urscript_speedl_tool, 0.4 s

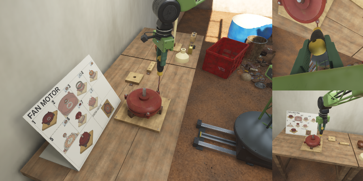R 111 478 752, 0 100 0, -34 0 94, 32. Base. Camera 728, 0 65 76, 100 0 0

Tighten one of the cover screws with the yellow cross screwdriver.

speedl(in_tool([0.000, 0.000, 0.000, 0.00, 0.00, -1.51]), a=5)
rq_move(255)
set_base([0.000, 0.000, 0.000])
